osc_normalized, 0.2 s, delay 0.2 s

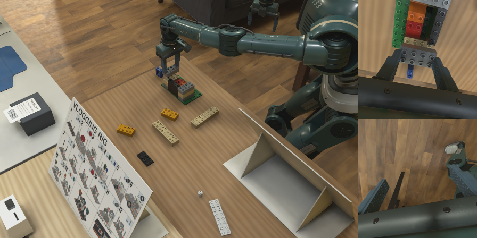R 308 -357 83, 0 -1 -100, -99 16 0, 110. L 616 81 105, 0 1 -100, 55 84 0, 57. Base. Camera 204 1268 1144, 21 -65 -73, -95 -30 0

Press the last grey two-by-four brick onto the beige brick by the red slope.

[0.000, 0.000, 0.000, 0.000, 0.000, 0.000, -1.00, -0.003, 0.002, -0.056, 0.009, 0.017, 0.000, 0.15, 0.000, 0.000, 0.000]
